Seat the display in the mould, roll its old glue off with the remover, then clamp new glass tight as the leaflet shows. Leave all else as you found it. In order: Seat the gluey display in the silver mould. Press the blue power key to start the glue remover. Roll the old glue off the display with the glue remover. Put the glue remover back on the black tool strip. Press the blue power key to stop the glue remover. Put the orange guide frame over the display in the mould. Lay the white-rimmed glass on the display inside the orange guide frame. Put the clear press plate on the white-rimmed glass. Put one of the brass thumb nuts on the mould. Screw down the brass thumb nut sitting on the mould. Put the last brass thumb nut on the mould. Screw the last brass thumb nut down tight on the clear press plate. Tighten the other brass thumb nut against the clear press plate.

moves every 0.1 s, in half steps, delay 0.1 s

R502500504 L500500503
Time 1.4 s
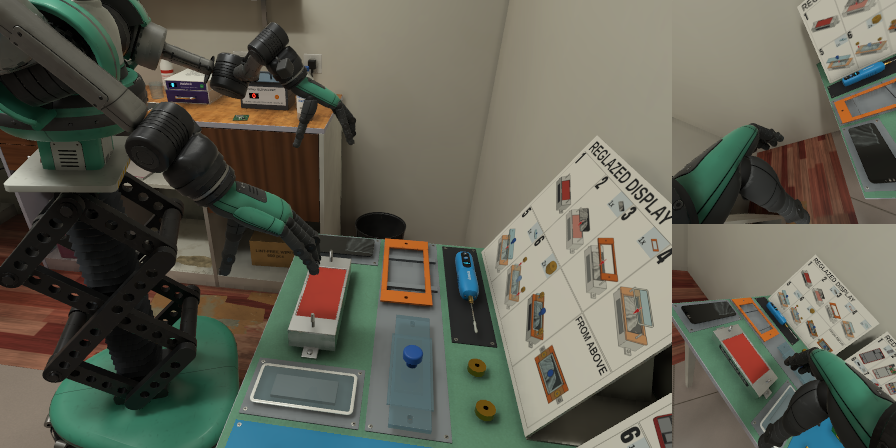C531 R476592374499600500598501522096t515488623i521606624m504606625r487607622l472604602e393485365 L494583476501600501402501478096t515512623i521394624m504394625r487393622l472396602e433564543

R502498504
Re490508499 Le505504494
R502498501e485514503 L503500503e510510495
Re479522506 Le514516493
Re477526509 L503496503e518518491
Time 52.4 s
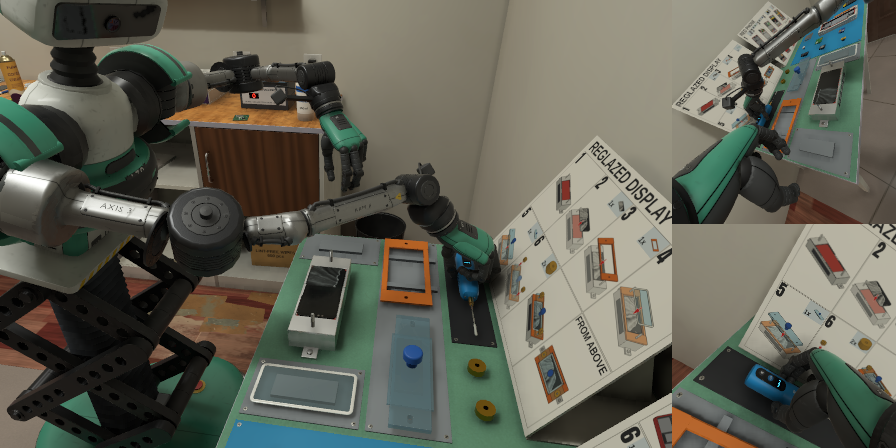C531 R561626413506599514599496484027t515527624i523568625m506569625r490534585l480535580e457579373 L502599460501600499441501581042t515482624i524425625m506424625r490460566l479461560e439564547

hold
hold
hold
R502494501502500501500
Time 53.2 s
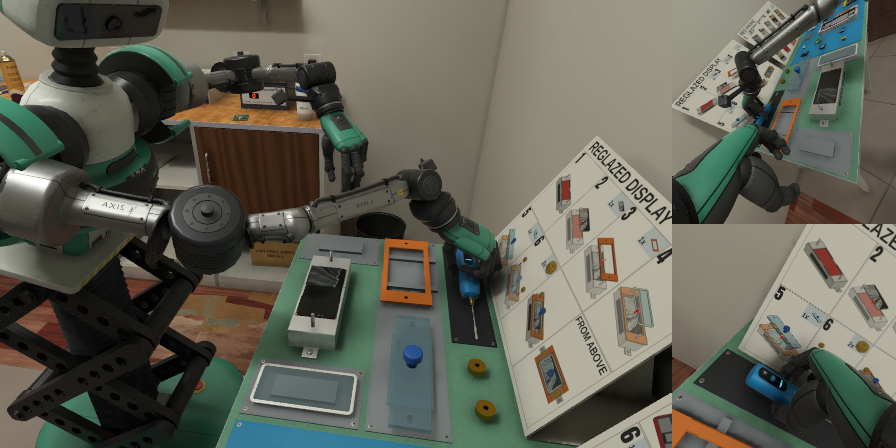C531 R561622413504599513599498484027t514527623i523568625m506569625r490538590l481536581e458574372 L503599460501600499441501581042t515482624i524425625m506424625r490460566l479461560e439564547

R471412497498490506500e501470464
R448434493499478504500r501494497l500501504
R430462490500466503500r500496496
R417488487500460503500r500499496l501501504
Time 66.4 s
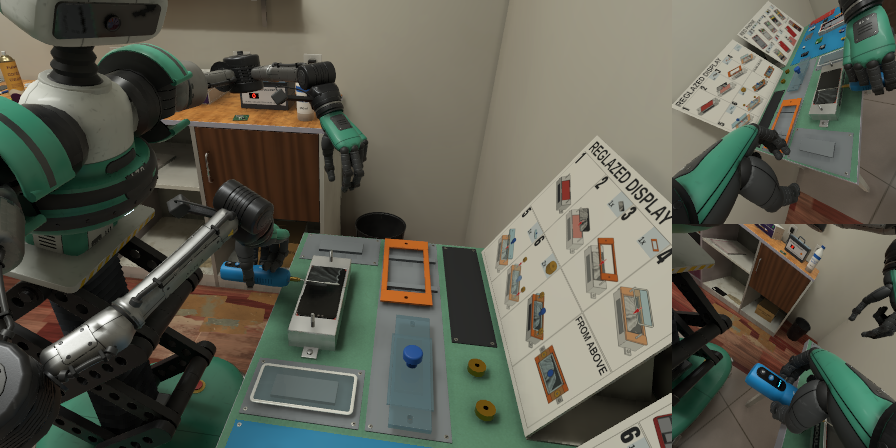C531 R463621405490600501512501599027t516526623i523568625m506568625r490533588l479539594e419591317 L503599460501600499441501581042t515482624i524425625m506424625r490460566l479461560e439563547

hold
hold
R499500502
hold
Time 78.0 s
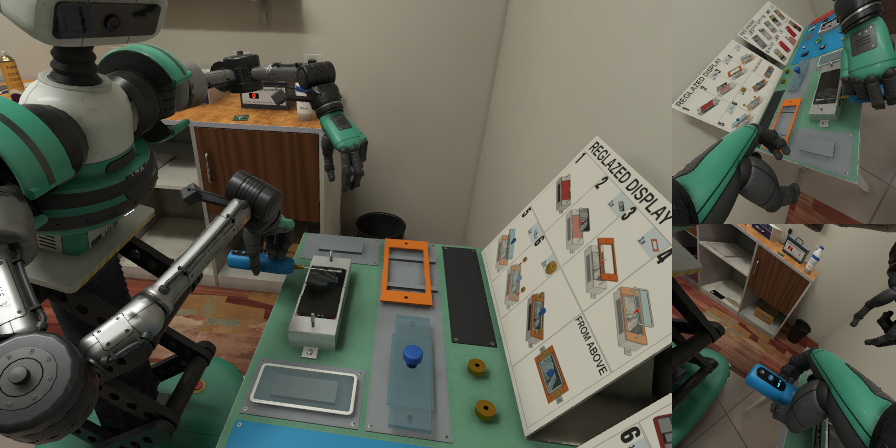C531 R465621414488599501512500599027t515526623i523568625m506568625r491534587l479539594e426594323 L503599460501600499441501581042t515482624i524425625m506424625r490460566l479461560e439563547

R500500503
hold
hold
R499500502
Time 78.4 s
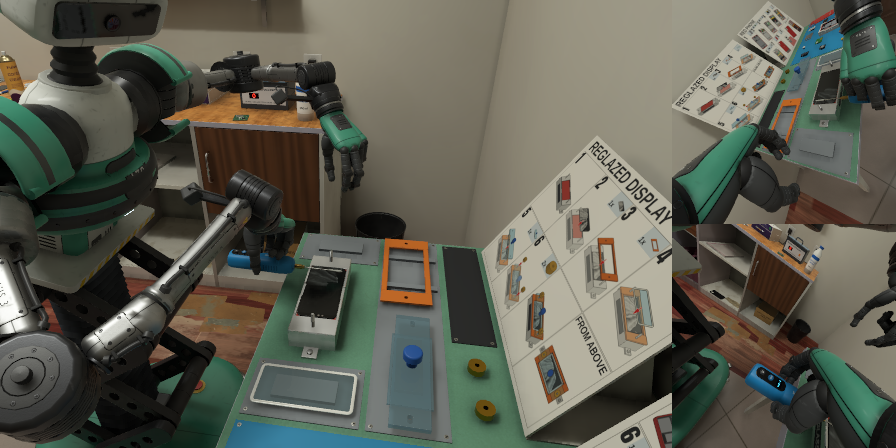C531 R465621415488599501512500599027t515526623i523568625m506568625r491534587l479539594e426594323 L503599460501600499441501581042t515482624i524425625m506424625r490460566l479461560e439563547

hold
R500500503
R500500503
hold
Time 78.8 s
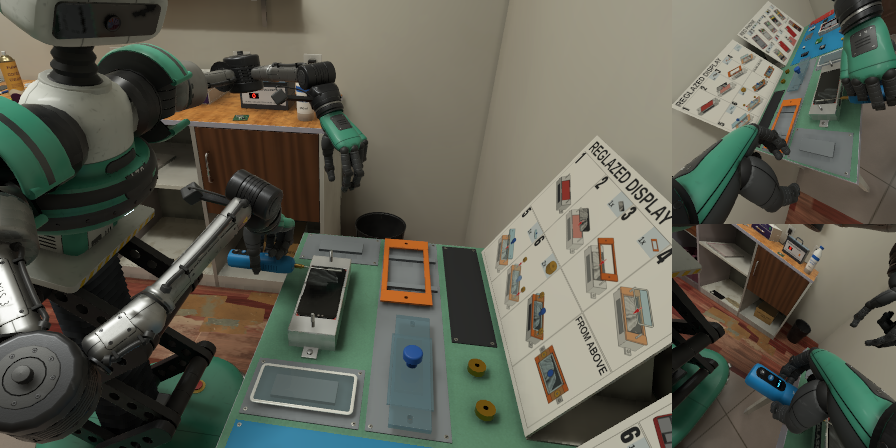C531 R465620415488599501512500599027t515526623i523568625m506568625r491534587l479539594e426594323 L503599460501600499441501581042t515482624i524425625m506424625r490460566l479461560e439563547

R500500503
hold
R500502503
hold
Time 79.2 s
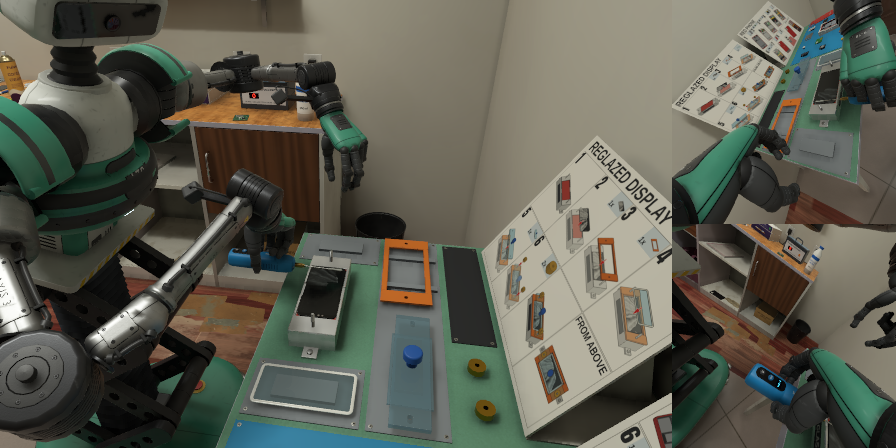C531 R465620416488599501512500599027t515526623i523568625m506568625r491534587l479539594e426594324 L503599460501600499441501581042t515482624i524425625m506424625r490460566l479461560e439563547

hold
R499500502
hold
R500500503
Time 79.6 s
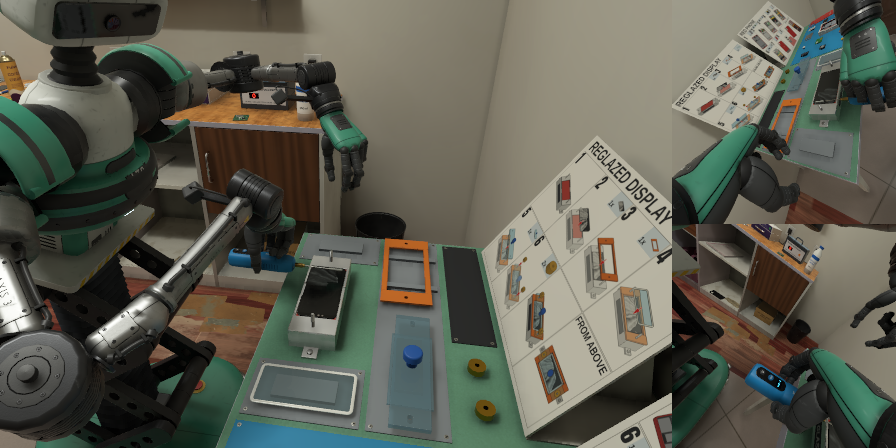C531 R465621416488599501513500599027t515526623i523568625m506568625r491534587l479539594e427595324 L503599460501600499441501581042t515482624i524425625m506424625r490460566l479461560e439563547

R500500503
R500500503
hold
R500500503
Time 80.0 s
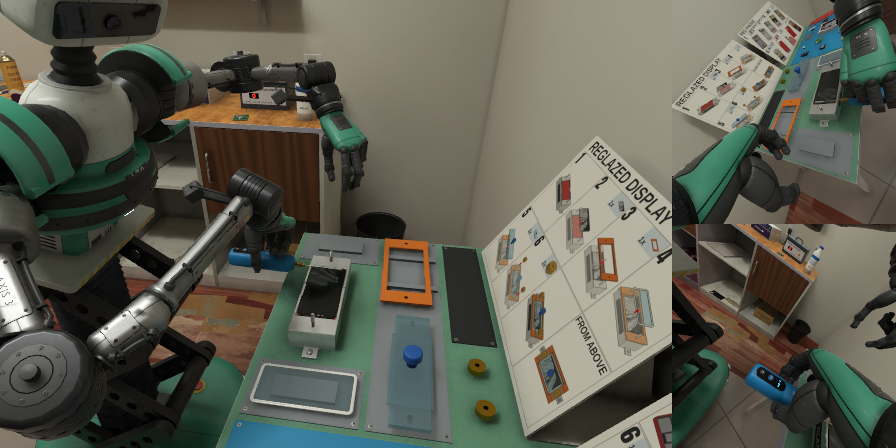C531 R465620416488599501512500599027t515526623i523568625m506568625r491534587l479539594e427595324 L503599460501600499441501581042t515482624i524425625m506424625r490460566l479461560e439563547

hold
hold
R499502502
R500500503
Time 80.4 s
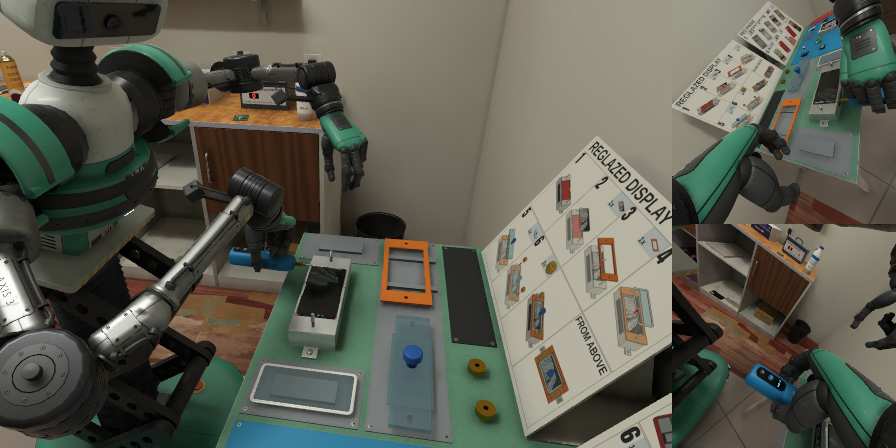C531 R465620417488599501512500599027t515526623i523568625m506568625r491534587l479539594e427595324 L503599460501600499441501581042t515482624i524425625m506424625r490460566l479461560e439563547

hold
R500500503
hold
hold
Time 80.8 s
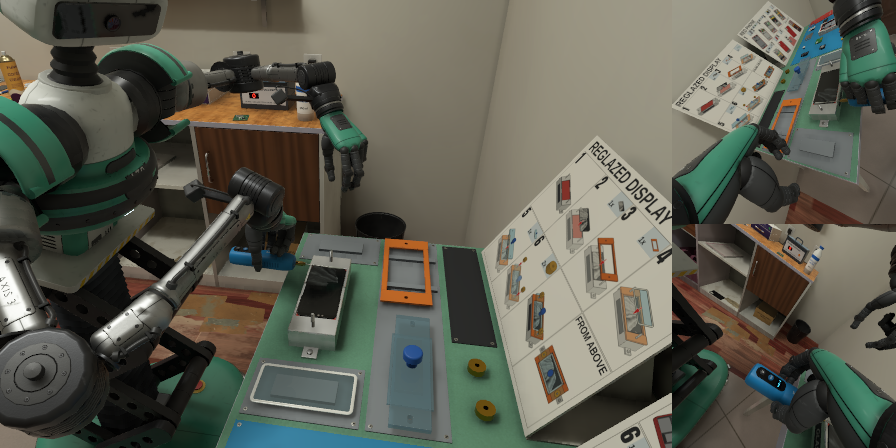C531 R465620417488599501512500599027t515526623i523568625m506568625r491534587l479539594e428595325 L503599460501600499441501581042t515482624i524425625m506424625r490460566l479461560e439563547

R500500503
hold
hold
R499502502
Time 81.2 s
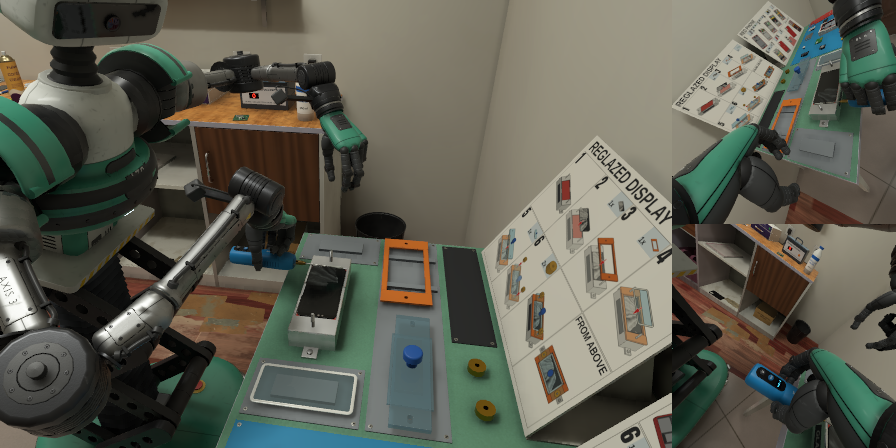C531 R465620418488599501512500599027t515526623i523568625m506568625r491534587l479539594e428595325 L503599460501600499441501581042t515482624i524425625m506424625r490460566l479461560e439563547

hold
hold
hold
Rr500499501
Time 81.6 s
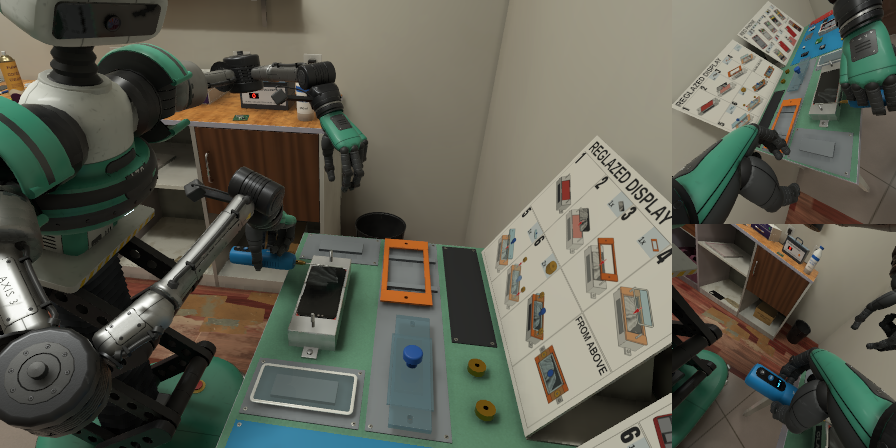C531 R465621418488599501512500599027t515526623i523568625m506568625r491534587l479539594e428595325 L503599460501600499441501581042t515482624i524425625m506424625r490460566l479461560e439563547

Rr500499502
Rr500499503
Rr499500504
Rr499501505
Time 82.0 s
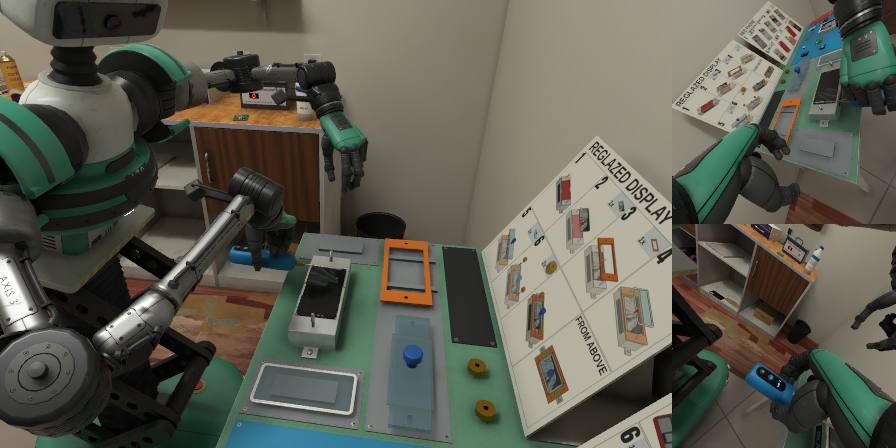C531 R465621418488599501512500599027t516526624i523568625m506567624r491532587l479539594e428595325 L503599460501600499441501581042t515482624i524425625m506424625r490460566l479461560e439563547

Rr499503507
hold
hold
hold
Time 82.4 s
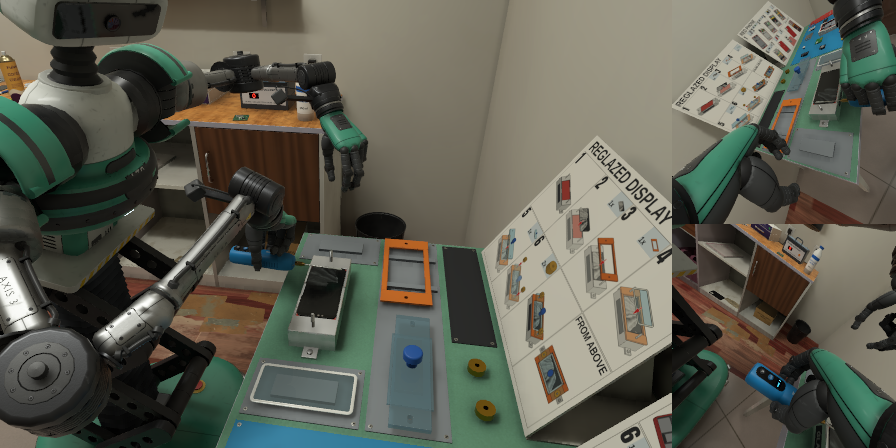C531 R465621418488599501512500599027t516526624i523568625m506567624r490532587l479539594e428595325 L503599460501600499441501581042t515482624i524425625m506424625r490460566l479461560e439563547

hold
hold
hold
hold
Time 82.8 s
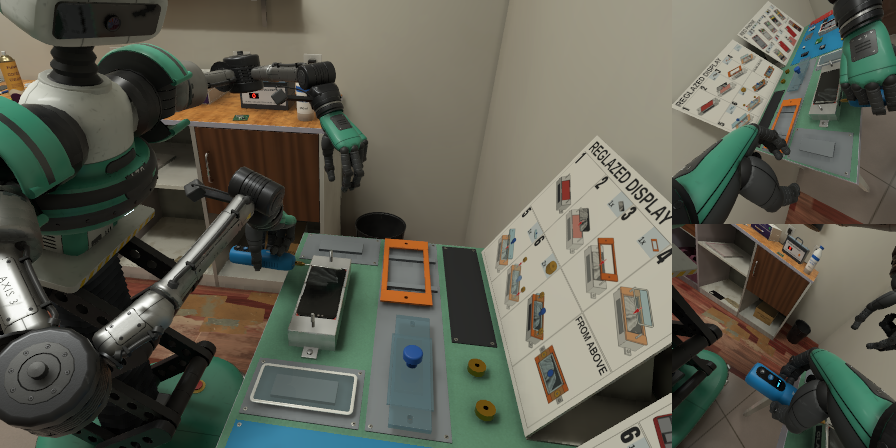C531 R465621418488599501512500599027t516526624i523568625m506567624r490532588l479539594e428595325 L503599460501600499441501581042t515482624i524425625m506424625r490460566l479461560e439563547

hold
hold
R500500500
hold
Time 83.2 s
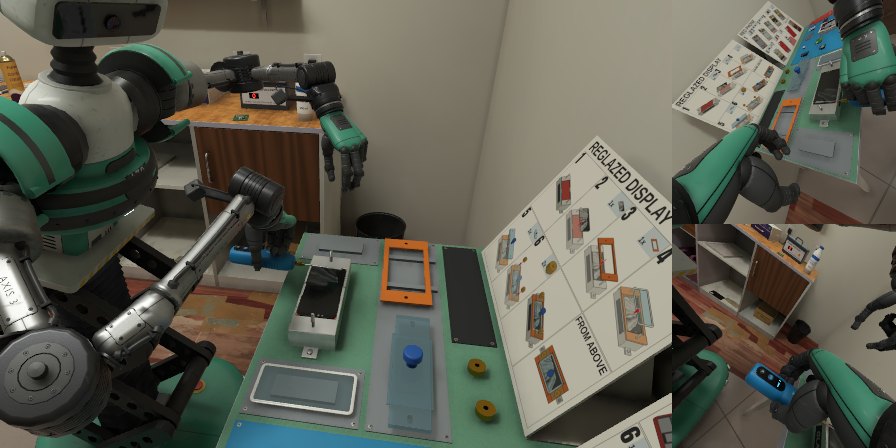C531 R465621418488599501512500599027t516526624i523568625m506567624r490532588l479539594e428595325 L503599460501600499441501581042t515482624i524425625m506424625r490460566l479461560e439563547

hold
hold
hold
hold
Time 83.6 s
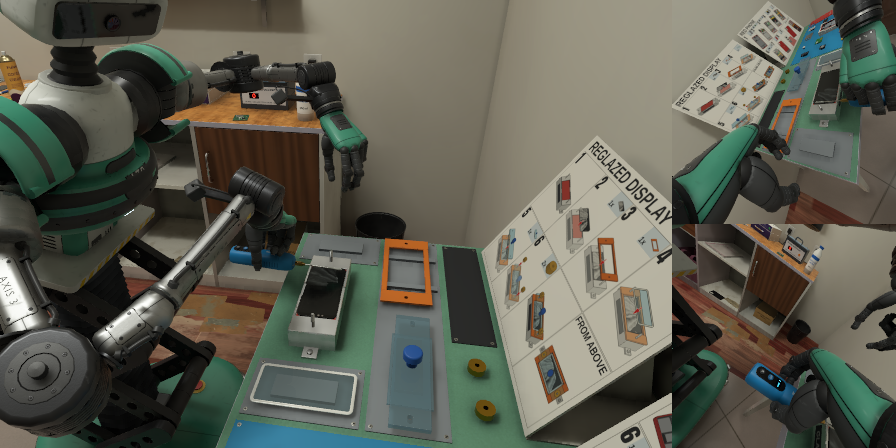C531 R465621418488599501512500599027t516526624i523568625m506567624r490532588l479539594e428595325 L503599460501600499441501581042t515482624i524425625m506424625r490460566l479461560e439563547

hold
hold
hold
hold
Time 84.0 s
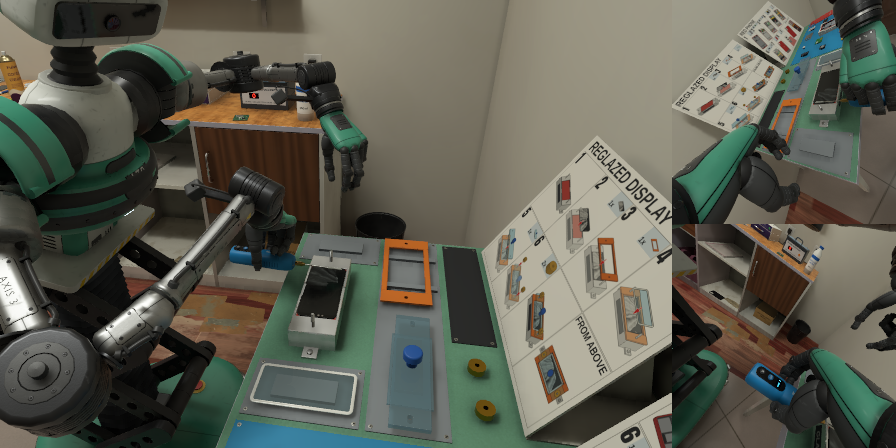C531 R465621418488599501512500599027t516526624i523568625m506567624r490532588l479539594e428595325 L503599460501600499441501581042t515482624i524425625m506424625r490460566l479461560e439563547

hold
hold
hold
hold
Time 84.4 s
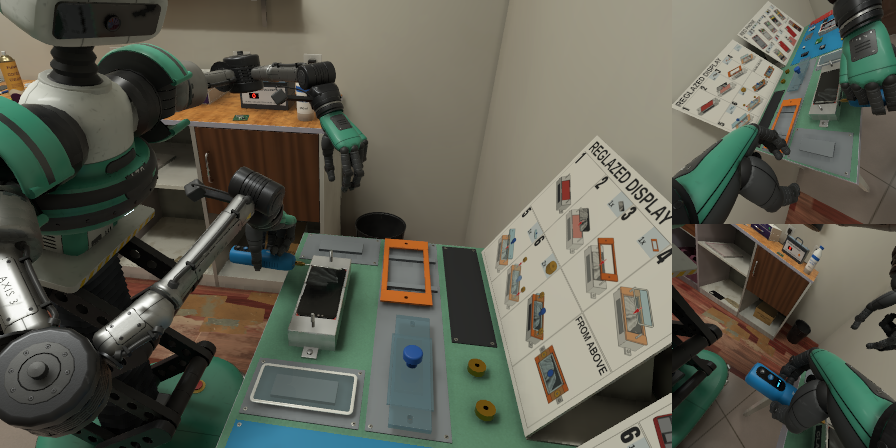C531 R465621418488599501512500599027t516526624i523568625m506567624r490532588l479539594e428595325 L503599460501600499441501581042t515482624i524425625m506424625r490460566l479461560e439563547

hold
hold
hold
hold
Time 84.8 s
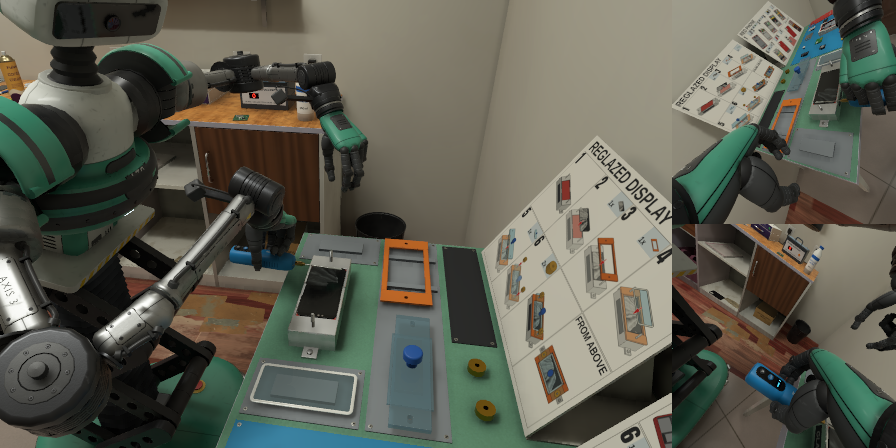C531 R465621418488599501512500599027t516526624i523568625m506567624r490532588l479539594e428595325 L503599460501600499441501581042t515482624i524425625m506424625r490460566l479461560e439563547

hold
hold
hold
hold
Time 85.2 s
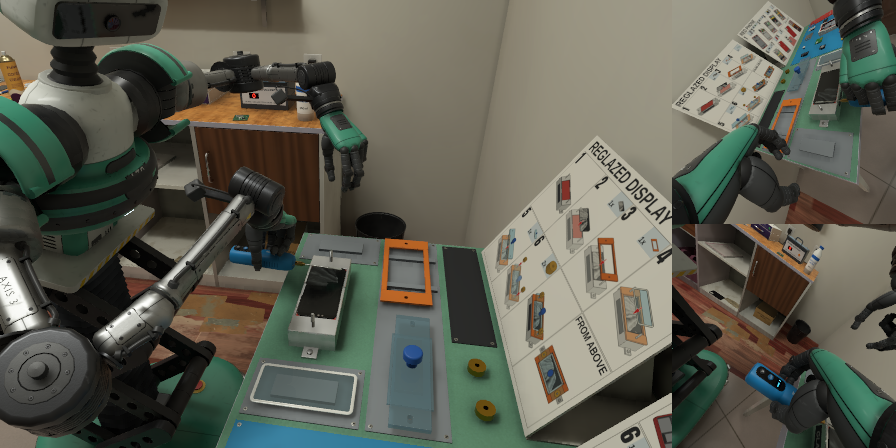C531 R465621418488599501512500599027t516526624i523568625m506567624r490532588l479539594e428595325 L503599460501600499441501581042t515482624i524425625m506424625r490460566l479461560e439563547

hold
hold
hold
hold
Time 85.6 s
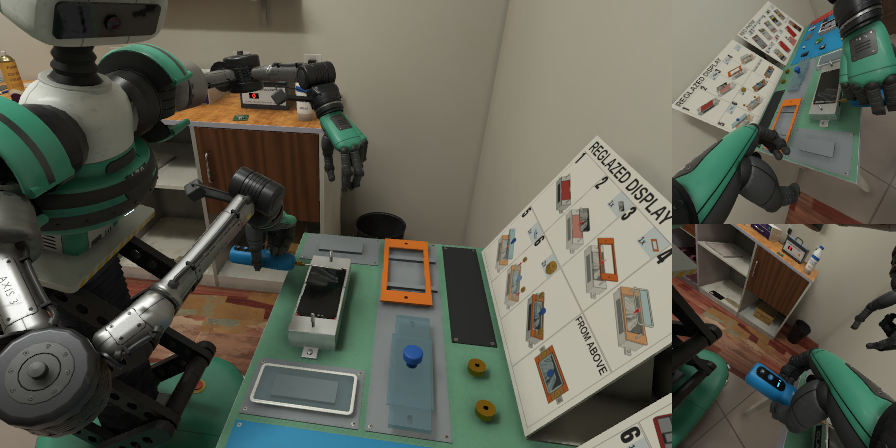C531 R465621418488599501512500599027t516526624i523568625m506567624r490532588l479539594e428595325 L503599460501600499441501581042t515482624i524425625m506424625r490460566l479461560e439563547

hold
hold
hold
hold
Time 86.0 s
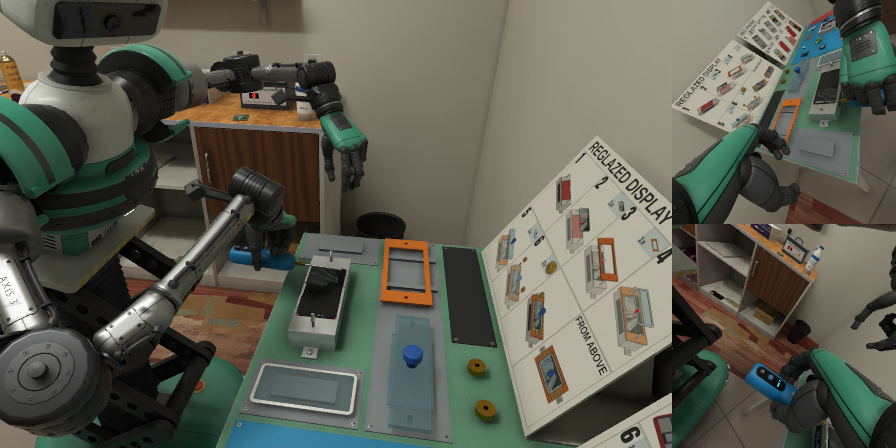C531 R465621418488599501512500599027t516526624i523568625m506567624r490532588l479539594e428595325 L503599460501600499441501581042t515482624i524425625m506424625r490460566l479461560e439563547

hold
hold
hold
hold
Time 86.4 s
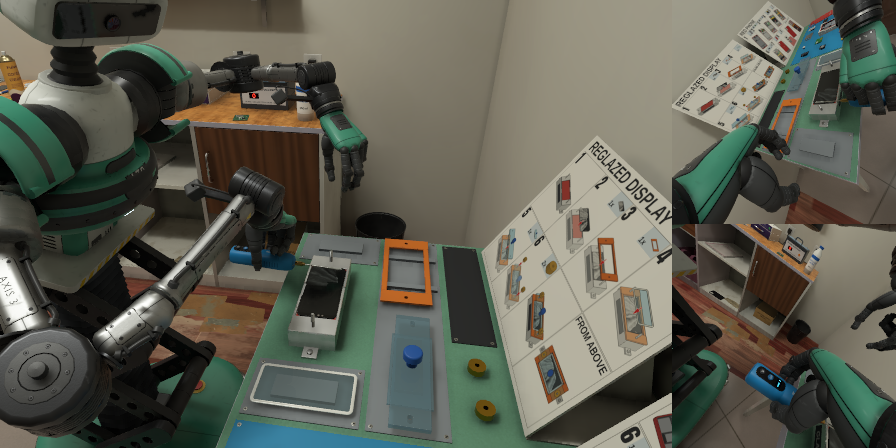C531 R465621418488599501512500599027t516526624i523568625m506567624r490532588l479539594e428595325 L503599460501600499441501581042t515482624i524425625m506424625r490460566l479461560e439563547

hold
hold
hold
hold
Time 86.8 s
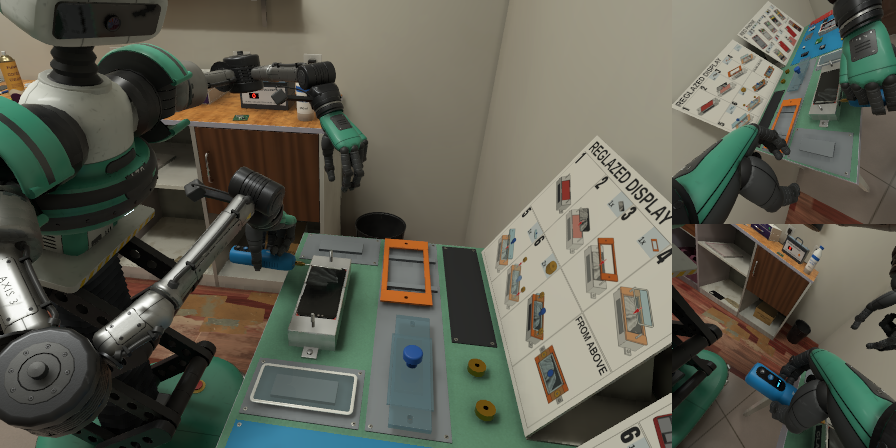C531 R465621418488599501512500599027t516526624i523568625m506567624r490532588l479539594e428595325 L503599460501600499441501581042t515482624i524425625m506424625r490460566l479461560e439563547

hold
hold
hold
hold
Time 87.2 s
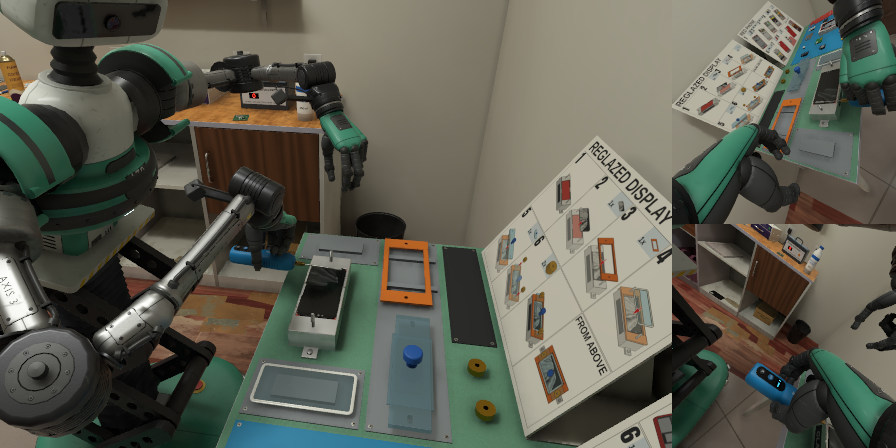C531 R465621418488599501512500599027t516526624i523568625m506567624r490532588l479539594e428595325 L503599460501600499441501581042t515482624i524425625m506424625r490460566l479461560e439563547

hold
hold
R500484500
R498468496
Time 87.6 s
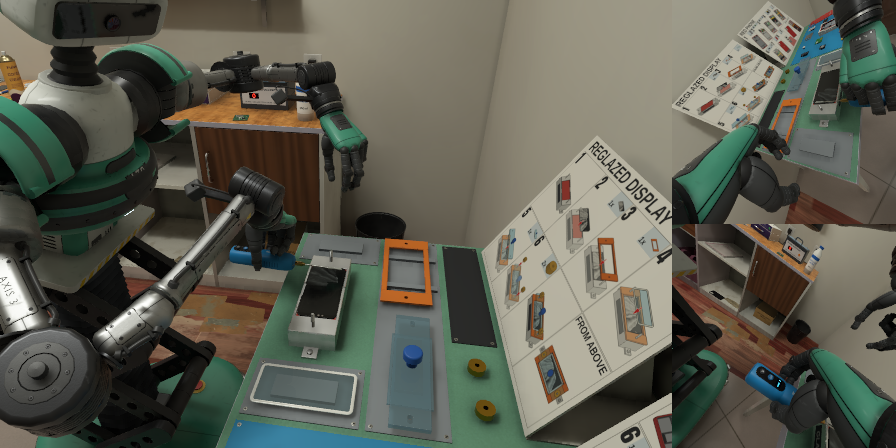C531 R465621418488599501512500599027t516526624i523568625m506567624r490532588l479539594e428595325 L503599460501600499441501581042t515482624i524425625m506424625r490460566l479461560e439563547

R497462476500498506500
R495470451500496506500
R495484438500494506500r501501497
R494498442502494504500e467482464
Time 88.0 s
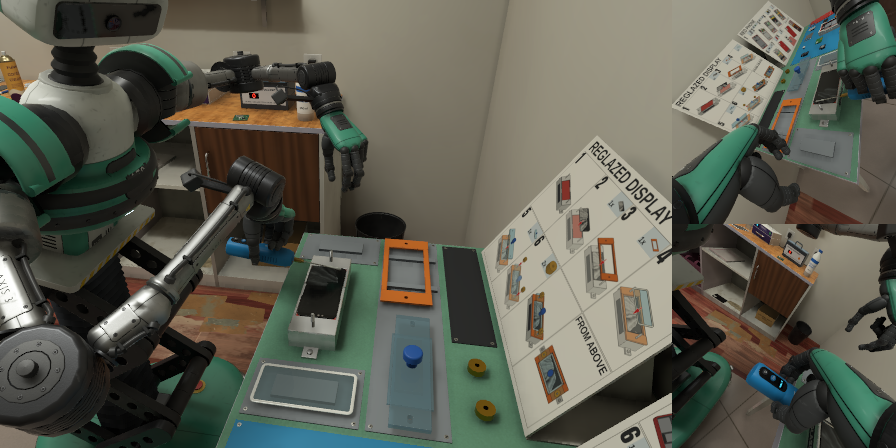C531 R464614412486599501511500599027t515527623i523568625m506568625r490534591l479539594e425592321 L503599461501600499441501581042t515482624i524425625m506424625r490460566l479461560e439563547

R495512462r502501497
R499518483500498503500t502526491r501501497
R500518497r501501499
R500514500r499500501
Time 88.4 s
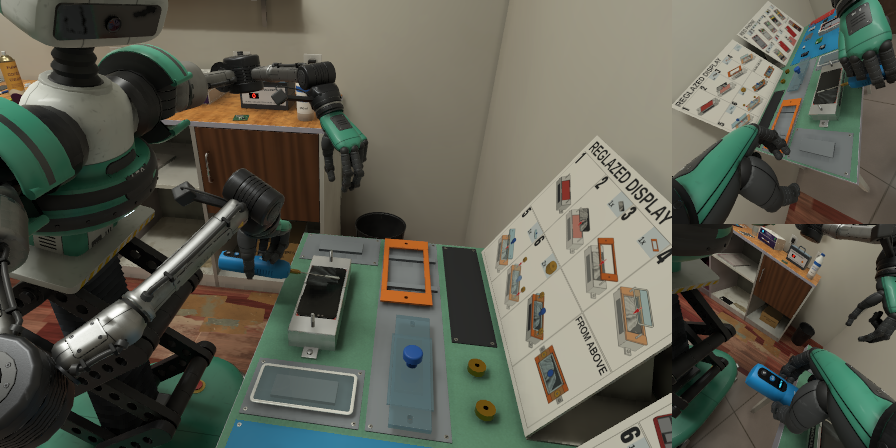C531 R464617405483599502508500600026t514527623i523568625m506568625r492535586l479539594e422591318 L503599460501600499441501581042t515482624i524425625m506424625r490460566l479461560e439564547

R500510500498500499500
R500510500
R500512500r499500504
R499512502r499500504
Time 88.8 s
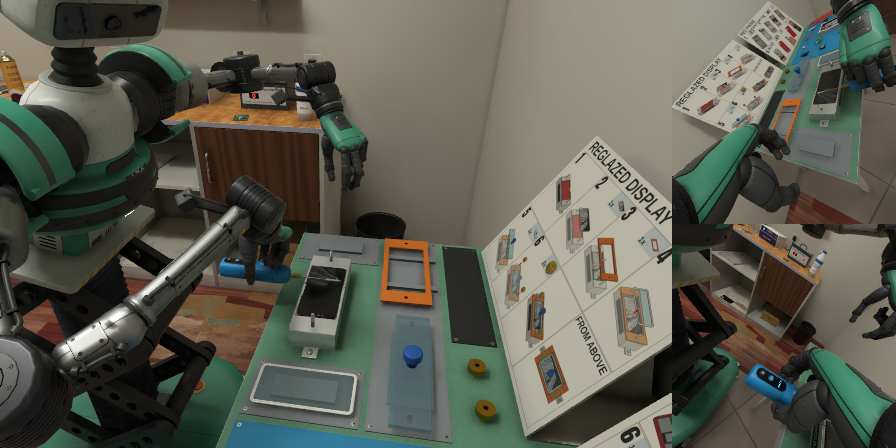C531 R464619405484599501508500600027t514526623i523568625m506568625r491534586l479539594e421591318 L503599460501600499441501581042t515482624i524425625m506424625r490460566l479461560e439564547

hold
Rr499502506
R498502499r500504507
Rr501505508
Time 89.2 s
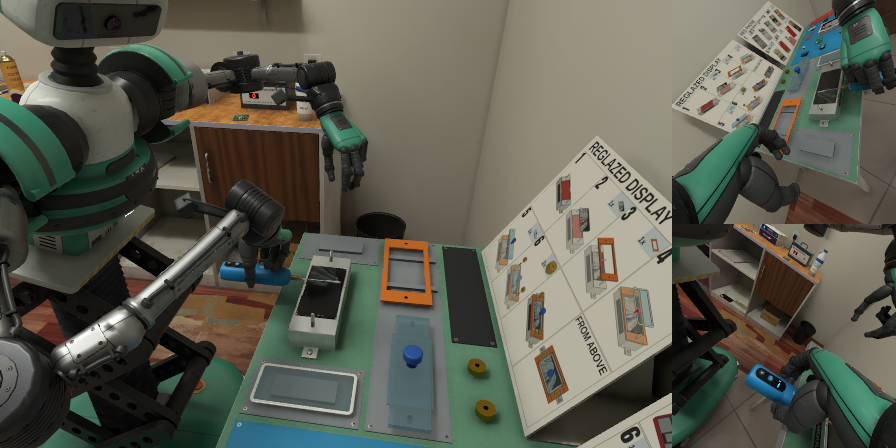C531 R464620405485599501508500600027t515526624i523568625m506568624r489533586l479539594e421592318 L503599460501600499441501581042t515482624i524425625m506424625r490460566l479461560e439564547

hold
R500500500
hold
hold
